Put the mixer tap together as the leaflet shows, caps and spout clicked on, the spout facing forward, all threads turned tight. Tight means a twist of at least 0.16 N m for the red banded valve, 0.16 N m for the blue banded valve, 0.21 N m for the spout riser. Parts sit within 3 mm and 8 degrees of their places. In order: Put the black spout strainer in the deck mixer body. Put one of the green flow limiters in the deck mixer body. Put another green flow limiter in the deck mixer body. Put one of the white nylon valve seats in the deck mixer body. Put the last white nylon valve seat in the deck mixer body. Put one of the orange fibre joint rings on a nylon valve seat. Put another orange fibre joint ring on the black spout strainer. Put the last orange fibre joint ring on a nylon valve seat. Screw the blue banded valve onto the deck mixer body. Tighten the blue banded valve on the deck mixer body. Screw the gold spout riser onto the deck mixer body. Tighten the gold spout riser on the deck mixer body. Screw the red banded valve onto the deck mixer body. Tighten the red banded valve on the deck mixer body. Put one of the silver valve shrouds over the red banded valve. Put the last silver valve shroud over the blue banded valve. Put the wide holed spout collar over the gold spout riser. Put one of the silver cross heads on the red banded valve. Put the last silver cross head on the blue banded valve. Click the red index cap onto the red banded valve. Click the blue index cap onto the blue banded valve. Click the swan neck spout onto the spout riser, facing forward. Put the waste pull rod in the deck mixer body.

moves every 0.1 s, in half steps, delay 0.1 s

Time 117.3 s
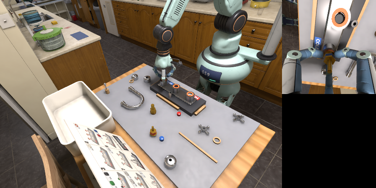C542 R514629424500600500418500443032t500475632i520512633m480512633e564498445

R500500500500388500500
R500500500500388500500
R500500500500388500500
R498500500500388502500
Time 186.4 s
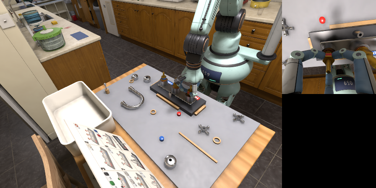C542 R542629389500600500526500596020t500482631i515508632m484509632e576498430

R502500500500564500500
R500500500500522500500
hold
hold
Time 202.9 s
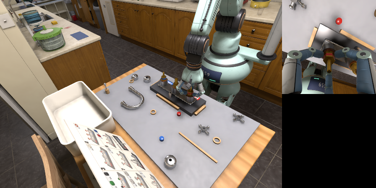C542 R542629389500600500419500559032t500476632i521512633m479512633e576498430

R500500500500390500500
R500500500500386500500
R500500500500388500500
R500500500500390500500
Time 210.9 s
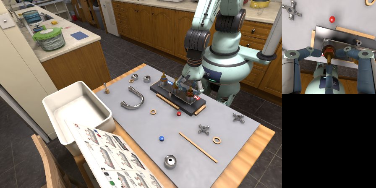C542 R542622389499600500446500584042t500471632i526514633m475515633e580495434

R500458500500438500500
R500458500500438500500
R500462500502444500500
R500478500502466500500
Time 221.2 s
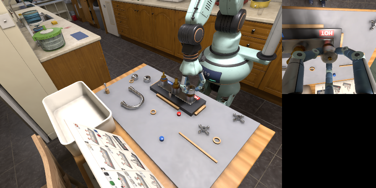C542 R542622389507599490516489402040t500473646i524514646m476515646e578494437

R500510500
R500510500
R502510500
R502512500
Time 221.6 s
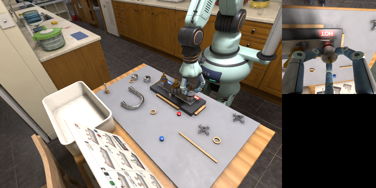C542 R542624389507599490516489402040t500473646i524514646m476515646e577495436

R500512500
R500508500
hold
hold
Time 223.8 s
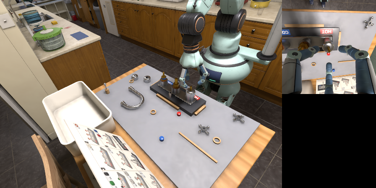C542 R540611391506599489515489402059t500462646i532519647m468519646e583491443

R445490547504512500500
R433500557504514500500
R427506563504516500500
R425510567504516500500
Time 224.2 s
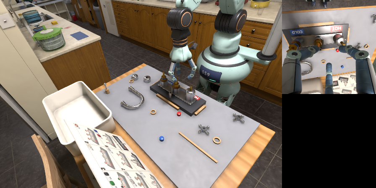C542 R528609402506599491505490401060t500462646i533519647m467519646e578491446

R425512567504516502500
R425512567504516502500
R425514567506518502500
R425514567506518502500
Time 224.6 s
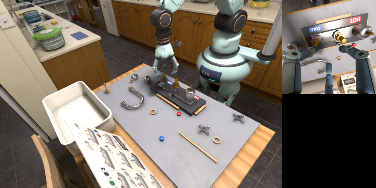C542 R511612417505600492493493401060t500462646i533519647m467519646e569495449

R423514565504516502500
R423514565504516502500
R425514567504516502500
R427514567504516504500
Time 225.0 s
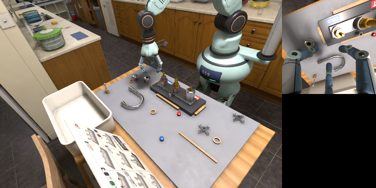C542 R493615434504600495479496402060t500462646i533519647m467519646e558500452

R427516565504518504500
R427524563504518502500
R429532561504516502500
R437542555504516502500
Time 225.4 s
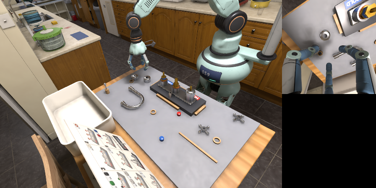C542 R477620449502600497466498406060t500462646i533519647m467519646e547508457

R449552545504514502500
R467556529504512504500
R480554518502510504500
R490546510502508502500
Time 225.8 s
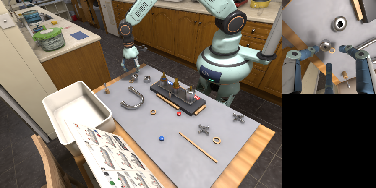C542 R469632456501600499457499410060t500462646i533519647m467519646e538517460

R496536504502506502500
R498520500
hold
hold
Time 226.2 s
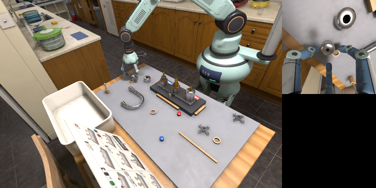C542 R468637457500600500455500411060t500462646i533519647m467519646e536520460

hold
R506516504
R512532506500502500500
R510534506
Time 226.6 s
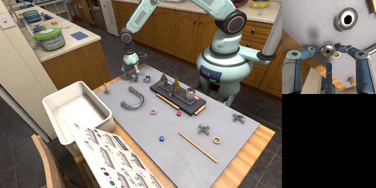C542 R469641458500600500454500411060t500462646i533519647m467519646e535521460

R504526502
R500516500
hold
hold
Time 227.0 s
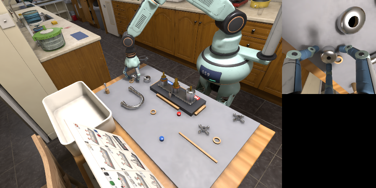C542 R470644458500600500454500411060t500462646i533519647m467519646e534523460

hold
Rt500504500i496497500m504498500
hold
Rt500504500i496498500m504498500
Rt500504500i496498500m504498500
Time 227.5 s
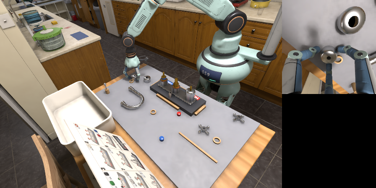C542 R470644458500600500454500411051t500466646i529516647m471517646e534523460

Rt500504500i496498500m504498500
Rt500504500i496498500m503498500
Rt500504500i496498500m503498500
Rt500504500i496498500m503498500
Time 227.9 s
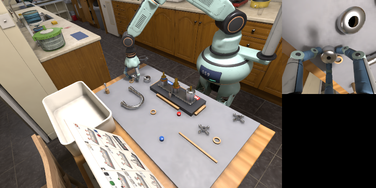C542 R470644458500600500454500411042t500471647i525514647m475515647e534523460

Rt500500501i499499500m500499500
Rt500504499i494496498m505497498
Rt500508497i489493495m511494496
Rt500511496i486492494m514492495
R502494500
R506482496500498500500t500510496
R514472488500494500500
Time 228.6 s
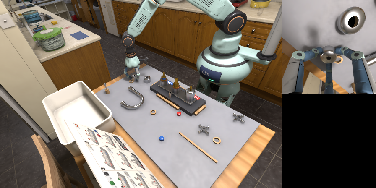C542 R470643458500600500454500411039t500472646i523513646m476514646e535521460

R526466480500488500500
R539458471500482500500
R551454463500480498500
R559452455500478498500
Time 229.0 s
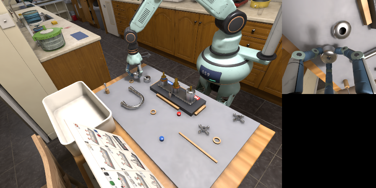C542 R478634451500600500466500406039t500472646i523514646m476514646e542513457

R565448451500474500500
R567446451500472500500
R569446449500474498500
R569446447500474498500
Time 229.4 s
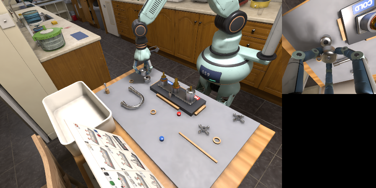C542 R491623442499600500483500401039t500472646i523514646m476514646e556501453

R567446447500472498500
R565450451498474498500
R561456455498476498500
R553474459500478498500
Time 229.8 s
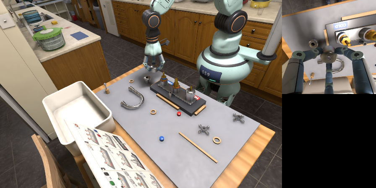C542 R505612430500600500503500400039t500472646i523514646m476514646e571493451

R543504467500482498500
R526526478500486498500
R512534490500490500500
R504526496498494500500
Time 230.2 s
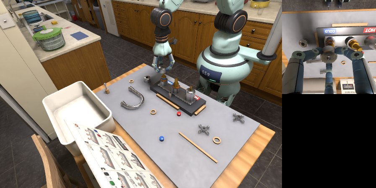C542 R513614424500600500516500401039t500472646i523514646m476514646e572493449

R500512500
R500502500
hold
hold
R500502500
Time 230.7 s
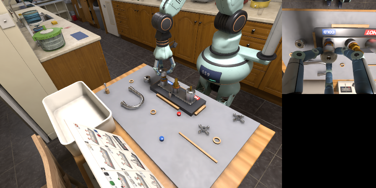C542 R514616424500600499517499402039t500472646i523514646m476514646e571494449

R504506502
R504508502
R502508500
R502508500
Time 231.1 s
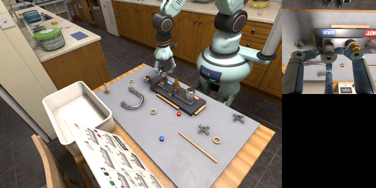C542 R514618424500600499517499402039t500472646i523514646m476514646e571494448

R500506500
R500506500
R500506500
R500506500
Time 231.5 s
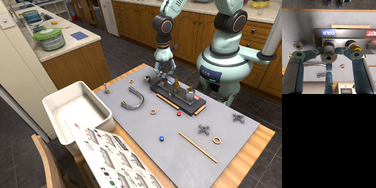C542 R514620424500600499517499402039t500472646i523514646m476514646e570494448

R500506500
R500506500
R500508500
R500510500
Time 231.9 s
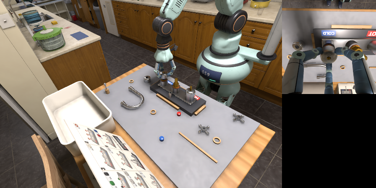C542 R514621424500600499517499402039t500472646i523514646m476514646e569495448

R500510500
R500510500
R500510500
R500510500
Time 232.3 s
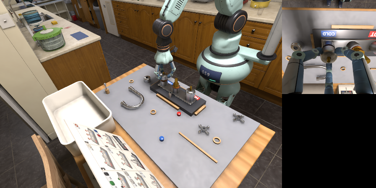C542 R514624424500600499517499402039t500472646i523514646m476514646e567496447

R500510500
R500512500
R500512500
R500508500
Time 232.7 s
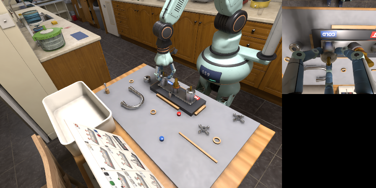C542 R514626424500600499518499402039t500472646i523514646m476514646e566497446

hold
R500500500
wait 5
Rt500506498i492495497m508495497
R500498500t500501499i498499499m502499499
Rt500499500i501501500m499501500
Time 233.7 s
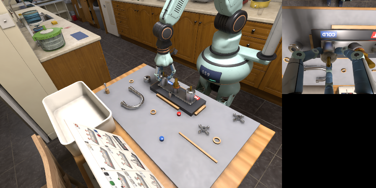C542 R514626424500600499517499402040t500472646i524513646m476514646e566497446

R500494500t500497500i503502500m497502500
R500484500t500494500i507504500m495503500
R500474500t500493500i507504500m494503500
R500464500t500496500i505503500m496502500
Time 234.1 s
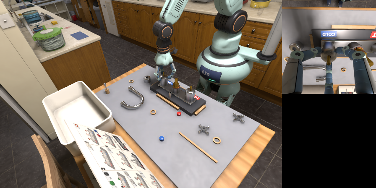C542 R514623424500600499517499402053t500465646i530517647m471517646e568496447

R500458500i502501500
R500458500
R500464500
R500478500
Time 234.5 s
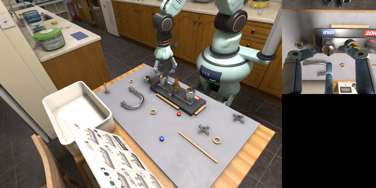C542 R514615424500600499517499402057t500464646i532518647m469518646e573492450

hold
hold
hold
R484498514t500498500i501501500m498501500
